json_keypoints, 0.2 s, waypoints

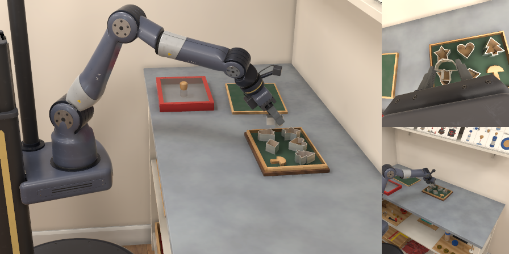R 612 -330 93, 59 -6 -81, -11 -99 0, 52. Base. Camera -252 -1839 856, 33 84 -42, 93 -36 1
{"arm": {"points": [541.5, -322.5, 189.8, 615.8, -294.0, 93.1, 608.2, -365.3, 92.8]}, "base": [0.0, 0.0, 0.000]}

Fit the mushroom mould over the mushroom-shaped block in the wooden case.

{"arm": {"points": [496.9, -436.0, 180.5, 567.1, -404.2, 83.4, 567.6, -466.1, 83.2]}, "base": [0.4, 0.1, 0.000]}
